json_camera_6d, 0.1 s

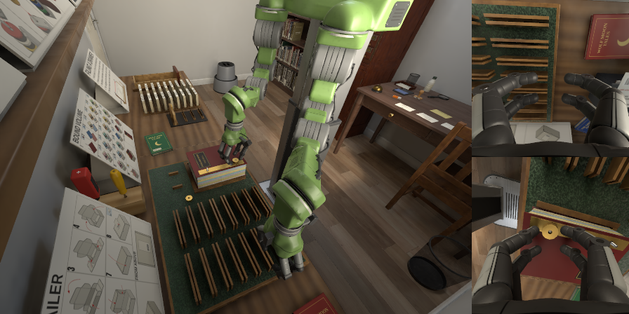R -12 2 874, -5 75 66, -76 40 -51, 32, tips 19 -24 147, 18 24 146, -18 24 147, -18 -24 146. L 102 258 554, -4 76 65, 41 61 -68, 36, tips 18 27 131, 18 -26 131, -18 -26 130, -18 26 131. Base. Camera 695, 5 -75 -66
{"right": {"position": [-0.012, 0.002, 0.874], "rotation": [0.642, 0.532, -0.552, -0.765, 0.397, -0.507], "gripper": 0.032, "thumb": [0.019, -0.024, 0.147], "index": [0.018, 0.024, 0.146], "middle": [-0.018, 0.024, 0.147], "ring": [-0.018, -0.024, 0.146]}, "left": {"position": [0.102, 0.258, 0.554], "rotation": [0.911, -0.239, 0.335, 0.409, 0.609, -0.679], "gripper": 0.036, "thumb": [0.018, 0.027, 0.131], "index": [0.018, -0.026, 0.131], "middle": [-0.018, -0.026, 0.130], "ring": [-0.018, 0.026, 0.131]}, "base": [0.000, 0.000, 0.000]}

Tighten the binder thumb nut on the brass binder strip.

{"right": {"position": [-0.018, 0.006, 0.868], "rotation": [0.936, 0.268, -0.230, -0.350, 0.608, -0.713], "gripper": 0.032, "thumb": [0.019, -0.024, 0.147], "index": [0.018, 0.023, 0.146], "middle": [-0.018, 0.024, 0.146], "ring": [-0.018, -0.024, 0.146]}, "left": {"position": [0.102, 0.258, 0.554], "rotation": [0.911, -0.239, 0.335, 0.410, 0.608, -0.680], "gripper": 0.036, "thumb": [0.018, 0.026, 0.131], "index": [0.018, -0.027, 0.131], "middle": [-0.018, -0.026, 0.130], "ring": [-0.018, 0.026, 0.131]}, "base": [0.000, 0.000, 0.000]}
